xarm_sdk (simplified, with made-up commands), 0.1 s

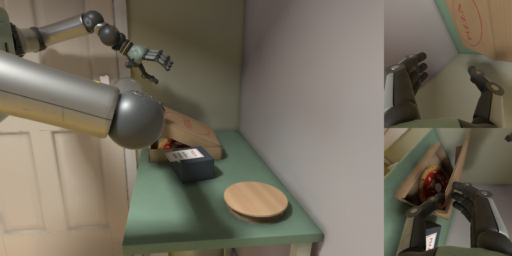R 517 248 169, 54 69 -49, 43 27 86, 14, tips 0 -16 145, 23 17 147, 0 16 147, -23 16 147. L 572 387 313, 79 -14 -60, -40 62 -67, 84, tips 0 51 146, 23 -50 147, 0 -50 147, -23 -50 147. Base. Camera 357 -728 440, 28 91 -30, 96 -30 0
right.set_servo_cartesian([516.8, 248.5, 169.0, 119.6, -8.9, 137.1])
right.set_gripper_position(96)
right.move_thumb(0.0, -16.3, 144.8)
right.move_index(23.0, 17.0, 146.6)
right.move_middle(0.0, 15.6, 146.6)
right.move_ring(-23.0, 15.8, 146.5)
left.set_servo_cartesian([572.2, 386.6, 312.9, -131.6, 25.9, -121.1])
left.set_gripper_position(564)
left.move_thumb(0.0, 51.0, 145.7)
left.move_index(23.0, -50.1, 147.0)
left.move_middle(0.0, -50.3, 146.9)
left.move_ring(-23.0, -50.2, 146.8)
base.move(0.0, 0.0, 0.0)

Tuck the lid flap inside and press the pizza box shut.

right.set_servo_cartesian([507.4, 250.5, 149.9, 117.1, -3.1, 138.1])
right.set_gripper_position(106)
right.move_thumb(0.0, -17.2, 145.3)
right.move_index(23.0, 16.2, 146.4)
right.move_middle(0.0, 16.2, 147.0)
right.move_ring(-23.0, 16.4, 146.8)
left.set_servo_cartesian([618.6, 372.0, 289.0, -133.7, 16.3, -114.4])
left.set_gripper_position(588)
left.move_thumb(0.0, 53.1, 145.5)
left.move_index(23.0, -51.4, 146.9)
left.move_middle(0.0, -51.7, 146.8)
left.move_ring(-23.0, -51.6, 146.7)
base.move(0.0, -0.1, 0.0)
